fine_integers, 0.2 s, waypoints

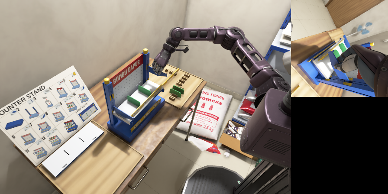R 567 -183 251, 30 -3 -95, 1 100 -3, 0, tips 13 33 105, 18 45 106, 4 44 105, -11 41 102, -23 41 92. Base. Camera 291 555 873, 30 -63 -72, -90 -44 0
56663,-18331,25136,32,28408,-463,0,1317,3250,10468,1825,4460,10609,357,4376,10454,-1075,4077,10170,-2321,4070,9217,0,0,0

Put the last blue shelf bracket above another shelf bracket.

57269,-18462,25060,43,28387,-466,0,1246,4149,10169,1764,3777,10409,360,4301,10412,-1035,3901,10079,-2312,4067,9217,2,7,0
